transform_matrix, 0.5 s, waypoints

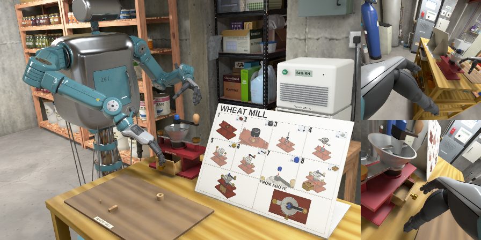R 594 -234 74, 0 22 -98, 100 3 1, 96, tips 16 -8 124, 24 103 125, 7 103 125. L 388 215 167, 4 -82 -57, -99 -12 9, 96, tips 15 12 123, 21 -106 124, 4 -106 125. Base. Camera 1427 -994 550, -64 71 -29, 76 65 -7
right matrix: -0.026 1.000 0.002 0.594 0.976 0.025 0.215 -0.234 0.215 0.007 -0.977 0.074; gripper: 0.096; thumb: 0.016 -0.008 0.124; index: 0.024 0.103 0.125; middle: 0.007 0.103 0.125
left matrix: 0.142 -0.989 0.043 0.388 -0.556 -0.116 -0.823 0.215 0.819 0.093 -0.567 0.167; gripper: 0.096; thumb: 0.015 0.012 0.123; index: 0.021 -0.106 0.124; middle: 0.004 -0.106 0.125
base: 0.000 0.000 0.000

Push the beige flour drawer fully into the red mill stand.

right matrix: -0.027 1.000 -0.002 0.575 0.976 0.027 0.216 -0.244 0.216 0.004 -0.976 0.044; thumb: 0.015 -0.008 0.124
left matrix: 0.143 -0.989 0.043 0.388 -0.557 -0.116 -0.823 0.215 0.818 0.094 -0.567 0.167
